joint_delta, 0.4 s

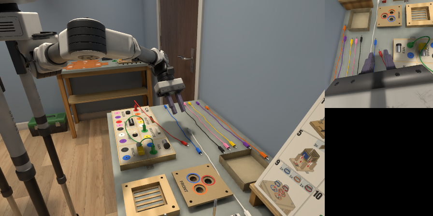R joints 64 108 -104 117 -112 96 129, 707 -204 942, 15 -65 -75, -97 -24 1, 28. Torso joints 645. Base. Camera 455 -869 1285, 25 87 -43, 96 -28 -3

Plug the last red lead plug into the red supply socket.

R400456379416452562632500
